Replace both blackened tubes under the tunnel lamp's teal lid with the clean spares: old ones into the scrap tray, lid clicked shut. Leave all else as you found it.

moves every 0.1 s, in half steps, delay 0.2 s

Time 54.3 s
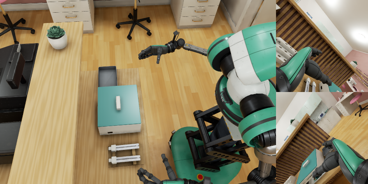C554 R521739485451509413413506550096t515488623i521606624m504606625r487607622l472604602e646749496 L520724327440494580577523559096t515512623i521394624m504394625r487393622l472396602e644762323

hold
R500494500 L500494500
R500482500e498494491 L502480500e496488509
R502466500e496484487 L502464500500500502500e495474515
R502452500500500502500e496470491 L502452500e495462513
R502446500e496464499 L502448500e495458505
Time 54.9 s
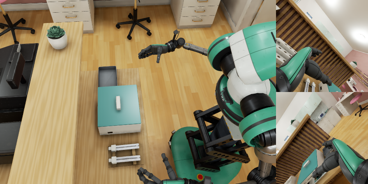C554 R521735485451509413413506550096t515488623i521606624m504606625r487607622l472604602e645747495 L520719327440494580577524559096t515512623i521394624m504394625r487393622l472396602e643759324

R500448500e498462502 L500448500e497458504
R500454500e500462502 L500452500e497458504
R498458498e500462502 L500458500e499460506
R500460500e500462502 L500460500e499460506
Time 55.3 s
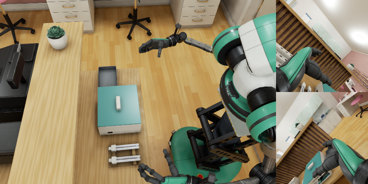C554 R521724485451508413413506550096t515488623i521606624m504606625r487607622l472604602e645739495 L520708327440494580577524559096t515512623i521394624m504394625r487393622l472396602e642750325

R500462500e500462500 L500464500e499460506
R500462500e500462500 L498464500e499460506
R498460500e500462502 L498462500e499460506
R498460500e500460502 L498460498e499460506
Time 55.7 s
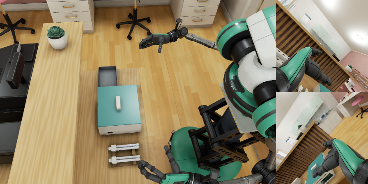C554 R521717485451508413413506550096t515488623i521606624m504606625r487607622l472604602e645733495 L520701327440494580577524559096t515512623i521394624m504394625r487393622l472396602e642744326

R500468500500500498500e500462498 L500468500e500460510
R500480500e501468494 L500480500500500498500e501466514
hold
hold
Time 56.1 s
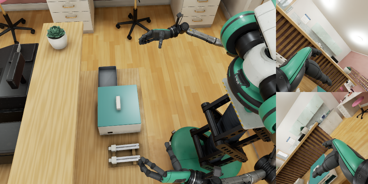C554 R521709485451509413413506550096t515488623i521606624m504606625r487607622l472604602e645725495 L520694327440494580577524559096t515512623i521394624m504394625r487393622l472396602e642735327

hold
hold
hold
B501499499
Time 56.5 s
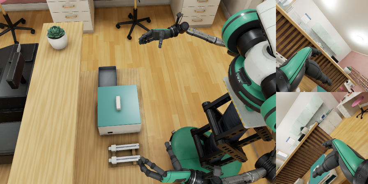C554 R521709485451509413413506550096t515488623i521606624m504606625r487607622l472604602e645723494 L520694327440494580577523559096t515512623i521394624m504394625r487393622l472396602e642733328

B507492497
B516482493
B525471489
B532463486
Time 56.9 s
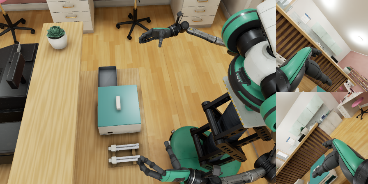C554 R519708488450509414414505551096t515488623i521606624m504606625r487607622l472604602e642723497 L517693330441493580577523559096t515512623i521394624m504394625r487393622l472396602e637733331

B537457484
B539454483
B538455483
B534461484
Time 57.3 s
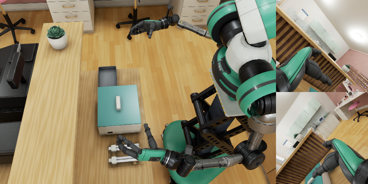C554 R506709507447509416416506554096t515488623i521606624m504606625r487607622l472604602e633723508 L497694349444494583580523555096t515512623i521394624m504394625r487393622l472396602e623733342

B528468487
B520477492
B510489496
hold
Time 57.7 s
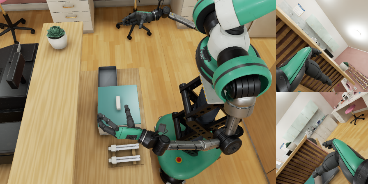C554 R494710526443509418418507557096t515488623i521606624m504606625r487607622l472604602e621723522 L479694369448494585582523552096t515512623i521394624m504394625r487393622l472396602e603733357

hold
hold
hold
hold
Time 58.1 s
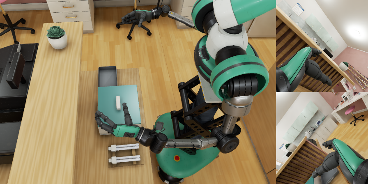C554 R495708526443509418419506558096t515488623i521606624m504606625r487607622l472604602e618723525 L479693369448494585582523552096t515512623i521394624m504394625r487393622l472396602e600733359

hold
hold
hold
hold
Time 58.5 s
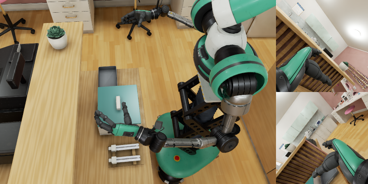C554 R494709527443509418419506558096t515488623i521606624m504606625r487607622l472604602e618723525 L478693370448494585582523552096t515512623i521394624m504394625r487393622l472396602e600733360

hold
hold
Li499500500m500513500r500505501
Li496500500m500539491r500528499l501515506
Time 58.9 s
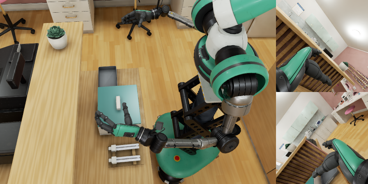C554 R494709527443509418419506558096t515488623i521606624m504606625r487607622l472604602e618723525 L478693370448494585582523552096t515512623i521394624m504394625r487393622l472396602e600733359

Li495500500m501556468r501560478l505546502
Li495500500m502547454r502559452l507563478
Lm502523460r504535447l506548454
Lr502508466l504519457
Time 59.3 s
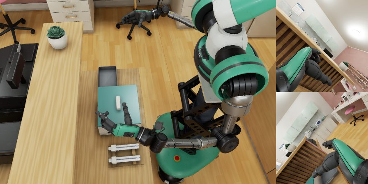C554 R494709527443509418419506558096t515488623i521606624m504606625r487607622l472604602e618723525 L478693370448494585582523552078t515512623i517395624m505444606r486440612l474428609e600733359

Lm501501492l500501478
Ll501500496
Lm500500499r500500499l501500498
Ll501500498
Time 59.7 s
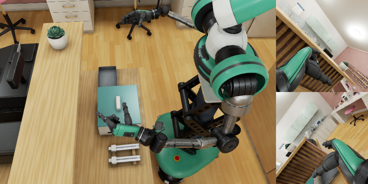C554 R494709527443509418419506558096t515488623i521606624m504606625r487607622l472604602e618723525 L478693370448494585582523552072t515512623i515395624m506456575r490460567l478461562e600733359

Ri499500500m500490500r500497501 Ll500499498
Ri497500500m500466493r500476499l501488505
Ri495500500m501445471r501442481l504457504
Ri495500500m502451457r502440455l507437481
Rm502473461r503461449l506450456
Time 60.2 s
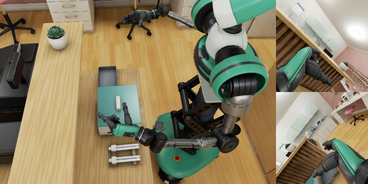C554 R494709527443509418419506558091t515488623i519606624m504583622r487591622l473597606e618723525 L478693370448494585582523552072t515512623i515395624m506456574r490460566l479461560e600733359

Rm501492479r502489464l503477458
Rm500498493l500498475
Rm500499495l500500494
Rr500500498l501500498
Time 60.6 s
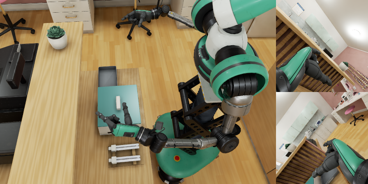C554 R494709527443509418419506558072t515488623i515605624m506544579r490540569l479538566e619723525 L478693370448494585582523552072t515512623i515395624m506456574r490460566l479461560e600733359

Rl501500498
Rl500501497
Rl500501498
hold
hold
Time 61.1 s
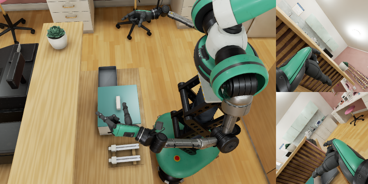C554 R494709527443509418419506558072t515488623i515605624m506543575r490540566l479539560e618723525 L478693370448494585582523552072t515512623i515395624m506456574r490460566l479461560e600733359

R496494497494500501500
R491484492485500503500
R486474485477500504500e489504502
R481464480466498506500e487502506
R478454478456496506500e483504505
R474446475446496506500e477508502
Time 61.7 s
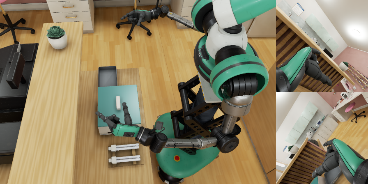C554 R493706525443500418418511557072t515488623i515605624m506543575r490540566l479539560e617724524 L478693370448494585582523552072t515512623i515395624m506456574r490460566l479461560e600733359

R472440474436492506500e473510503
R470434474426488504500e469510504
R470430476416486503500e465510504
R470430476409482499500e463510503
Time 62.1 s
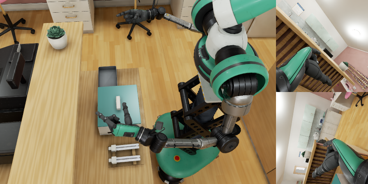C554 R487693520447466422416527546072t515488623i515605624m506543575r490540566l479539560e612725525 L478693370448494585582523552072t515512623i515395624m506456574r490460566l479461560e600733359

R468436478401476496500e458508504
R466442477396470493500
R464452477392464488500
R460462474387458483500
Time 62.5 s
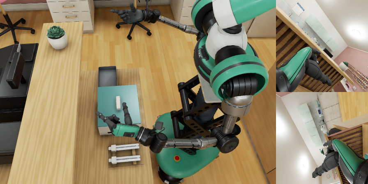C554 R480676516455420460413549501072t515488623i515605624m506543575r490540566l479539560e602728526 L478693370448494585582523552072t515512623i515395624m506456574r490460566l479461560e600733359

R455474467384454478500
R451488458383450472500
R451502448384446468500
R453516436385446462500
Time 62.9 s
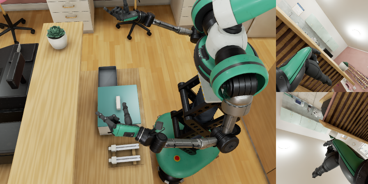C554 R471669512446418518429533438072t515488623i515605624m506543575r490540566l479539560e591728527 L478693370448494585582523552072t515512623i515395624m506456574r490460566l479461560e600733359

R455524424388446457500e449490511
R461532413391446453500e448484517
R471538405394450447500e450482517
R483544397399454442500e452480517
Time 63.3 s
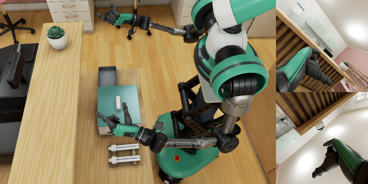C554 R461673501419460542459488410072t515488623i515605624m506543575r490540566l479539560e582727528 L478693370448494585582523552072t515512623i515395624m506456574r490460566l479461560e600733359

R496546393406458438500e452478515
R508548392411462434500e456476516
R520548394417468432500e457476514
R531548400426474429500e461474515
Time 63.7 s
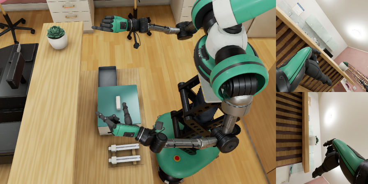C554 R457687475406531513469434432072t515488623i515605624m506543575r490540566l479539560e569723530 L478693370448494585582523552072t515512623i515395624m506456574r490460566l479461560e600733359

R539548410434480427500e463474513
R546546419442486428500e465474514
R550544430450490430500e467476512
R552542441458494431500e471476511
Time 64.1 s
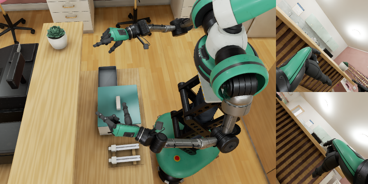C554 R465699452435571472440430462072t515488623i515605624m506543575r490540566l479539560e562718532 L478693370448494585582523552072t515512623i515395624m506456574r490460566l479461560e600733359

R550538450466500434500e474476509
R548534460473504440500e476478508
R546532470480504445500e478480506
R541528475485506452500e483482505
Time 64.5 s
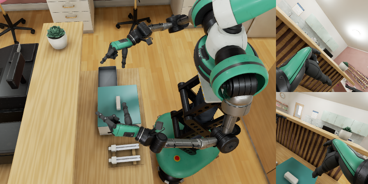C554 R478708439474582448412458477072t515488623i515605624m506543575r490540566l479539560e556713534 L478693370448494585582523552072t515512623i515395624m506456574r490460566l479461560e600733359

R536522482489506459500e485484505
R529518487492506466500e487486504
R524516492495506473500e489490502
R517510495495504481500e493492503
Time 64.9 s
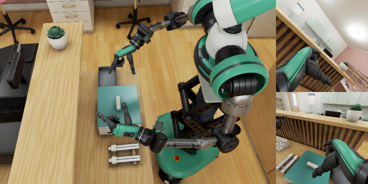C554 R488714434499580441402488484072t515488623i515605624m506543575r490540566l479539560e553710535 L478693370448494585582523552072t515512623i515395624m506456574r490460566l479461560e600733359

R511506498498502489500e496496501
hold
R500500500500500498500
hold
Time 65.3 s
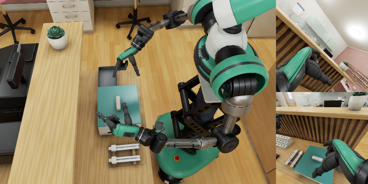C554 R491716433507579439401499487072t515488623i515605624m506543575r490540566l479539560e552709535 L478694370448494585582523552072t515512623i515395624m506456574r490460566l479461560e600733359

hold
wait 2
R498500500i500498501 L500502500i500502501
R478504496t500506502i500488502 L501512504493504495500t500494502i500511502
R456510494t500511501i500483501 L504524509486506489500t500489501i500517501
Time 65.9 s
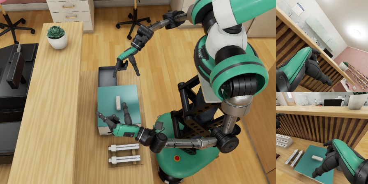C554 R491716433508579439401500487072t515488623i515605624m506543575r490540566l479539560e552709535 L478693370448494585582523552072t515512623i515395624m506456574r490460566l479461560e600733359

R435524490t500511501 L506536513478510486500t500489501
R425540486t500511500i500490500 L505544515475512483500t500489500i500510500
R432556483t500511500i500489500 L505548517473512481500t500489500i500506500
R448568482t500512500i500488500 L507548518473512481500t500488500i500506500
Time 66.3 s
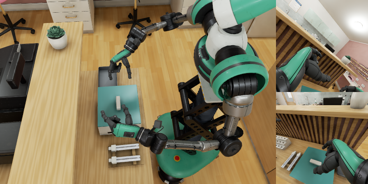C554 R481720431508579439401500487052t515499625i515588625m506543575r490540566l479539560e549710531 L479700372453508588587522545052t515501625i515412625m506456574r490460566l479461560e601731355

R472566485t500511500i500495500 L508554520471514482500t500489500i500505500
R490554488t500510500i500496500 L510562522471514482500t500497500i500505500l500500499
R499532494t500502500i500495500m500500499 L510568524471514480500t501485499i502519498m500500498r500500498l500500498
Rt501515498i502480496m500500497r500501498l500500498 L508568522471512480500t500498500i500501500m500501500r499500500l500500499
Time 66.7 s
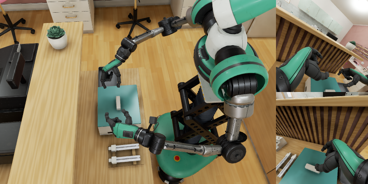C554 R472734427509579439401501487032t515514625i515578625m506543575r490540566l479539560e547714523 L481714377466534587594516530035t515488625i515420625m506456574r490460566l479461560e602726345

Rt500501500i500499500m500501500r500501500l501500500 L507564520471512480500t501487498i501510498m500500499r500500499
Rt500508499i500496499m500500501l500500499 L505562517473512481500t499505500i499491501m500500501r500500501l500500501
Rt499496501i499510502r500500501l500500501 L503556515473514481500
L502552513473512483500
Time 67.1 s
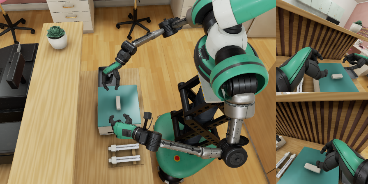C554 R472736427508579439401500487021t515520624i516570625m506544574r490541566l479539559e547714523 L483729381480555581598507519021t516478624i516429624m506456573r490460565l479461559e599723340

L500546508482508488500
Rt500499500 L502540502t500501500
L502526500
L502516502
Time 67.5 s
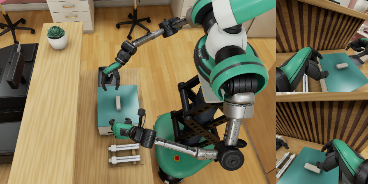C554 R472736427508579439401500487026t515518625i515575626m506543574r490540566l479539560e547714523 L484739382491567574599500513032t515485624i515421626m506456574r490460566l478461560e596721337

L500508502498500500500
hold
hold
hold
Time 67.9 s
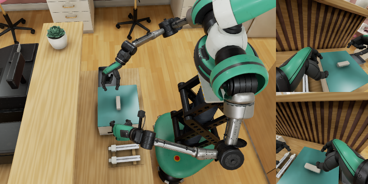C554 R472736427508579439401500487026t515518625i515575626m506543574r490540566l479539560e547714523 L484742382491567574599500512032t515486624i515421626m506456574r490460566l478461560e596722338

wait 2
R512516492t500504500i500497500
R524532482500502500500t500506500i500495500
R531544475i500495500
R533546474502502502500t501509498i501491498m500500499r500500499l500500499e520520492
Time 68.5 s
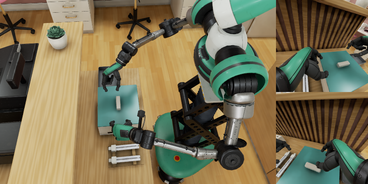C554 R474739425508579439401500488022t515521625i515573626m506543574r490540566l479539560e549716523 L484742382491567574599500512032t515486624i515421626m506456574r490460566l478461560e596722338

R531546477t500501500i500498500m500501500r499500500l501500500
R524540480500502500500l501500500
R513534486m500500501r500500501l500500501
R506530491i499501500
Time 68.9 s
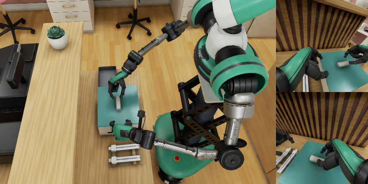C554 R481748421506579439401500489015t515526624i516568625m506544574r490540566l479539559e553720521 L484742382491567574599500512032t515486624i515421626m506456574r490460566l478461560e596722338

R501528494
R501526494
R501516496
hold
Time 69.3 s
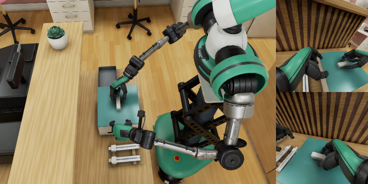C554 R481754419506579439401500489017t515525625i515569625m506543575r490540567l479539560e554722519 L484742382491567574599500512032t515486624i515421626m506456574r490460566l478461560e596722338

hold
Rt500506500i500495500
hold
Rt500506500i500495500
Rt500505500i500499500
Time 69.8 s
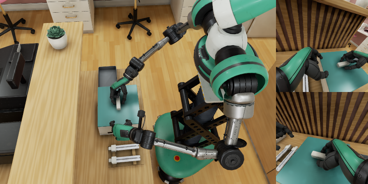C554 R481755419506579439401500490013t515527625i515567626m506543575r490540566l479539560e555722518 L484742382491567574599500512032t515486624i515421626m506456574r490460566l478461560e596722338

Rt500505500
Rt500501499i500497499
Rt501513495i502484495m500500498r500500498l500500498
Rt503526489i505472489m500500497r500500497l501500497
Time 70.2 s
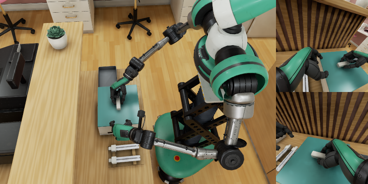C554 R481755419506579439401500490008t515532625i515566626m506543575r490540567l479539560e555722518 L484742382491567574599500512032t515486624i515421626m506456574r490460566l478461560e596722338

Rt504534484i507464483m500500497
Rm500500497r500500497l501501497
Rm500500497r500500497
Rm500500497r500500497l500500498
R502500500i506466484m500500497r500500497l500500498
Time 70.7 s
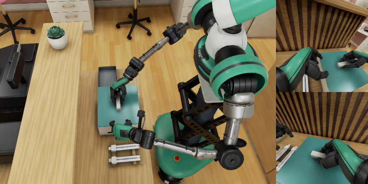C554 R481755419506579439401500490005t516533624i517564625m506543571r490540563l479539557e555722518 L484742382491567574599500512032t515486624i515421626m506456574r490460566l478461560e596722338

hold
Rt505533484m500500497r500500497l500501498
R500496500
R500488500m500500497r500501498l500501498
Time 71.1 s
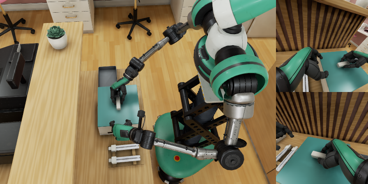C554 R481755419506579439401500490005t515534624i515564625m506544567r490540560l479540554e555722518 L484742382491567574599500512032t515486624i515421626m506456574r490460566l478461560e596722338

R500480500
R500472500
R502482502m500501498r499501499l500501499
R502490500
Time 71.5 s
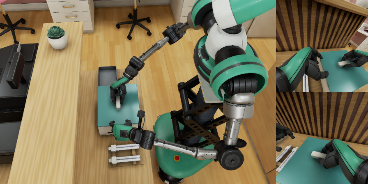C554 R481753419506579439401500490005t515534624i515564625m507544564r490541557l478541552e554722518 L484742382491567574599500512032t515486624i515421626m506456574r490460566l478461560e596722338

R500496500
Rr500501499
hold
R503486505500500502500
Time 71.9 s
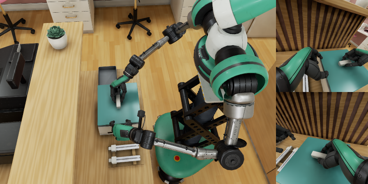C554 R481751419506579439401500490006t515534624i515564625m507545562r490542557l478542551e554721519 L484742382491567574599500512032t515486624i515421626m506456574r490460566l478461560e596722338

R510464514501502504500
R519460540501502504500
R528476577e533476573
R536494600e547462594
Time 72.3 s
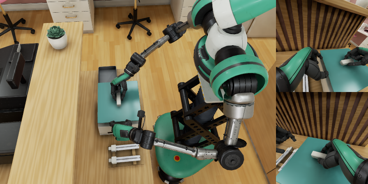C554 R483745423504579439400497491006t515534624i515564625m507545562r490543556l478542551e556721523 L484742382491567574599500512032t515486624i515421626m506456574r490460566l478461560e596722338

R537498609498500502500e557452598
R537500609
R537502609498498500500
R535500608498498500500 L500500498
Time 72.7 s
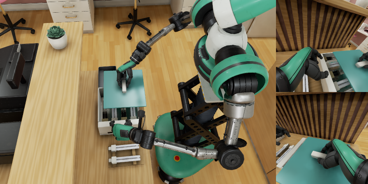C554 R490745445503579439400496491006t515534624i515564625m507545562r490543556l478542551e567711543 L484742383491567574599500512032t515486624i515421626m506456574r490460566l478461560e596722338

R535500608498500502500
R537500609
R536500611498500500500
R531504597
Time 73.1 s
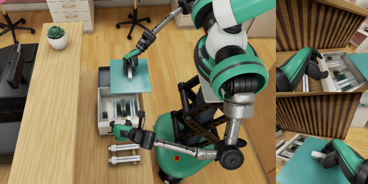C554 R497745467502578438401495491006t515534624i515564625m507545562r490543556l478542551e578690560 L484742382491567574599500512032t515486624i515421626m506456574r490460566l478461560e596722338

R522514575
R520524559498498500500
R515540548500500502500
R506572532
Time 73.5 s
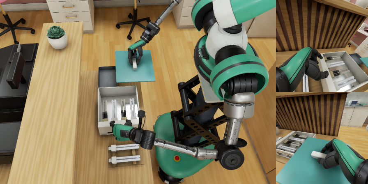C554 R502747483503578437401496490006t515534624i515564625m507545562r490543556l478542551e581673565 L484742382491567574599500512032t515486624i515421626m506456574r490460566l478461560e596722338

R502600511
R498602502500500498500e506596481
R498586502
R503572505
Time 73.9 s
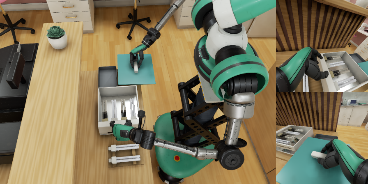C554 R504763487502578437401495491006t515534624i515564625m507545562r490543556l478542551e580677564 L484742382491567574599500512032t515486624i515421626m506456574r490460566l478461560e596722338

R503552505
R502534502
R502528500t503521492i503478492
Rt501504499i501496499
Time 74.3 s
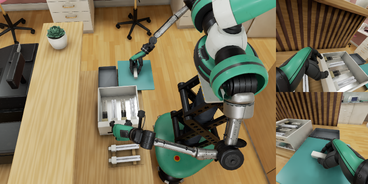C554 R504776488503577436401496490006t515534624i515564625m507545562r490543556l478542551e585694559 L484742382491567574599500512032t515486624i515421626m506456574r490460566l478461560e596722338

Rt500499500i500501500
Rt500499500i500502500
Rt500498500i500501500
Rt500498500i500502500
